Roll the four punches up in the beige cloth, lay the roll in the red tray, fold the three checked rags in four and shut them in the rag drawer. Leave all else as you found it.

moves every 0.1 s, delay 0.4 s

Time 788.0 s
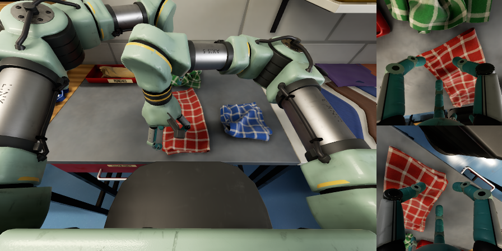C552 R486588309500600500400500497062t500461646i533520647m466520647e553540325 L483588375500600500598500522062t500539646i534480646m466480647e437526321 E500552

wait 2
R509493508501495500500t500501500 L497495500501494500500i499500500m501501500
R517488517501490500500t500501500i499499500m501499500 L494492500501489500500i500500501
R524484524501487500500t500504500i494496499m506497499 L492489501502484500500t500496500i496503500m505503499
R526483526501485500500t500501500i499499500m502499500 L492488501502483500500t500499500i498501500m502501500
R526484527501485500500t500504500i495497499m505497499 L493488501502483500500t500495499i494503498m506504498
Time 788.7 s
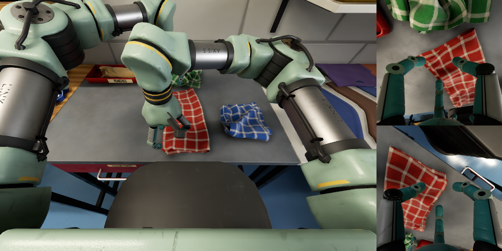C552 R486588309500600500400500497062t500461646i533520647m466520647e554540324 L483588375500600500598500522062t500539646i534480646m466480647e437526321 E500552

R525484527501485500500t500500501i501501500m499500500 L492488501502483499500t500499500i499500500m501500500
R524485528502485499500t500499500 L492489502502483499500t500500501i501500500m499499500
R523486528502485499500t500499500 L492490502502483499500t500501501i502499501m498499501
R521488528502485499500 L492490502502483499500
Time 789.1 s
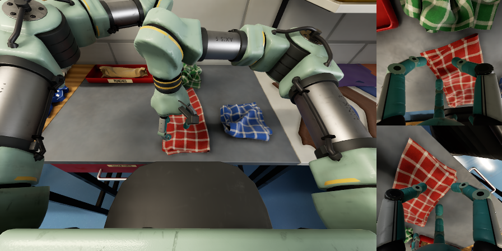C552 R494583317500600501402500482055t500464646i531518646m469518646e564534323 L481585376500600502592499538057t500537646i532482646m469482646e434524320 E500552

R520489529502485499500t500501500i500499500m501500500 L493491502502483499500t500499499
R518491529502485499500t500504499i495497499m505497499 L493491503502483499500t500499500i499501500m501500500
R516492529502485499500t500502500i499499500m501500500 L493492503501483499500i499500500
R514494530502485499500t500504499i495497499m504498499 L493493503501484499500t500496499i495503499m505503499
